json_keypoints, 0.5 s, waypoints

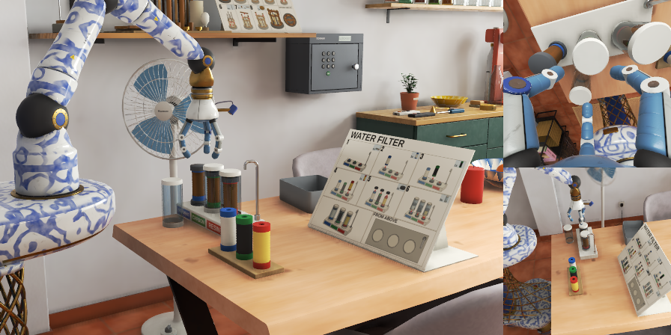R 525 19 208, 0 0 -100, -78 -62 0, 71, tips 0 -43 147, 38 22 147, -37 22 147. Base. Camera -535 -1350 519, 66 73 -20, 74 -67 0
{"arm": {"points": [525.1, 19.2, 328.0, 560.4, 47.5, 207.9, 489.1, -8.9, 208.1], "thumb": [0.0, -43.3, 146.6], "index": [37.8, 21.7, 146.8], "middle": [-37.5, 22.1, 147.0]}, "base": [0.0, 0.0, 0.000]}

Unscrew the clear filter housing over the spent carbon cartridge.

{"arm": {"points": [549.2, 3.9, 324.1, 594.0, -3.6, 204.1, 503.9, 10.4, 204.2], "thumb": [0.0, -43.2, 146.7], "index": [37.7, 21.7, 146.9], "middle": [-38.1, 21.9, 146.5]}}
